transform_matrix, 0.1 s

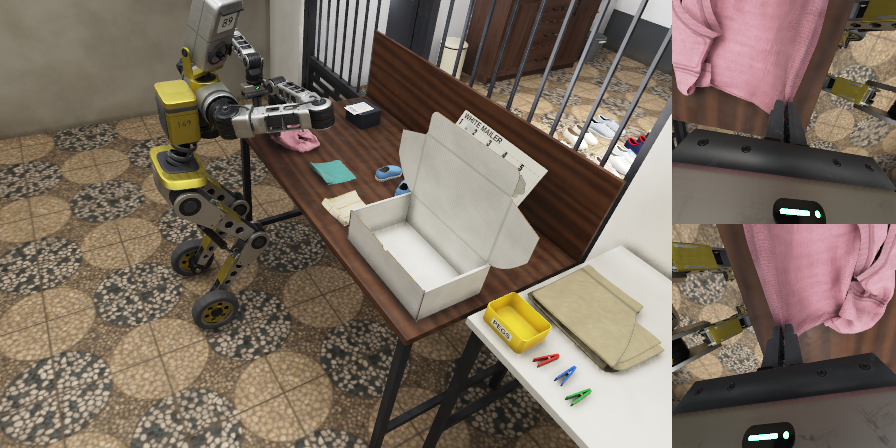R 284 -61 868, 3 11 -99, 100 3 4, 4. L 284 136 868, 4 -11 -99, -100 -2 -4, 4. Base. Camera -378 -1591 1824, 41 64 -64, 87 -48 8
right matrix: -0.032 0.999 0.034 0.284 0.994 0.028 0.107 -0.061 0.106 0.037 -0.994 0.868; gripper: 0.004
left matrix: 0.013 -0.999 0.037 0.284 -0.994 -0.017 -0.107 0.136 0.107 -0.036 -0.994 0.868; gripper: 0.004
base: 0.000 0.000 0.000

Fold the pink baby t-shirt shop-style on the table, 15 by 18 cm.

right matrix: -0.036 0.997 0.074 0.307 0.994 0.028 0.106 -0.061 0.103 0.077 -0.992 0.899; gripper: 0.000
left matrix: 0.009 -0.997 0.075 0.306 -0.995 -0.017 -0.101 0.136 0.101 -0.074 -0.992 0.899; gripper: 0.001
